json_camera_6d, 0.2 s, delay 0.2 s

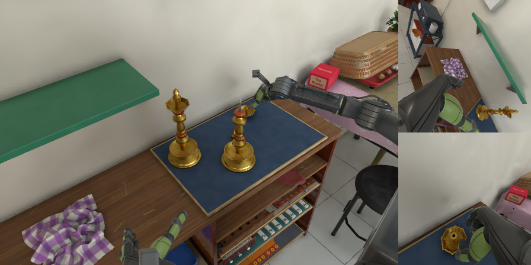R 222 -125 1269, -46 52 72, 35 -63 69, 20, tips 16 23 107, 17 71 107, 6 43 74, -10 41 66, -21 39 60. L -84 177 577, 8 -47 88, 88 -38 -28, 96, tips 15 12 123, 21 -106 124, 4 -106 125, -13 -107 122, -28 -104 102. Base. Camera 841, -6 -75 -66
{"right": {"position": [0.222, -0.125, 1.269], "rotation": [-0.816, -0.568, -0.109, 0.350, -0.634, 0.690], "gripper": 0.020, "thumb": [0.016, 0.023, 0.107], "index": [0.017, 0.071, 0.107], "middle": [0.006, 0.043, 0.074], "ring": [-0.010, 0.041, 0.066], "little": [-0.021, 0.039, 0.060]}, "left": {"position": [-0.084, 0.177, 0.577], "rotation": [-0.462, -0.799, -0.385, 0.883, -0.376, -0.280], "gripper": 0.096, "thumb": [0.015, 0.012, 0.123], "index": [0.021, -0.106, 0.124], "middle": [0.004, -0.106, 0.125], "ring": [-0.013, -0.107, 0.122], "little": [-0.028, -0.104, 0.102]}, "base": [0.000, 0.000, 0.000]}

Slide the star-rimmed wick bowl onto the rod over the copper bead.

{"right": {"position": [0.215, -0.116, 1.280], "rotation": [-0.816, -0.568, -0.110, 0.349, -0.635, 0.689], "gripper": 0.020, "thumb": [0.016, 0.023, 0.107], "index": [0.017, 0.072, 0.108], "middle": [0.006, 0.043, 0.074], "ring": [-0.010, 0.041, 0.066], "little": [-0.021, 0.039, 0.059]}, "left": {"position": [-0.084, 0.177, 0.577], "rotation": [-0.461, -0.799, -0.386, 0.884, -0.375, -0.279], "gripper": 0.096, "thumb": [0.015, 0.012, 0.123], "index": [0.021, -0.106, 0.124], "middle": [0.004, -0.106, 0.125], "ring": [-0.013, -0.107, 0.122], "little": [-0.028, -0.104, 0.102]}, "base": [0.000, 0.000, 0.000]}
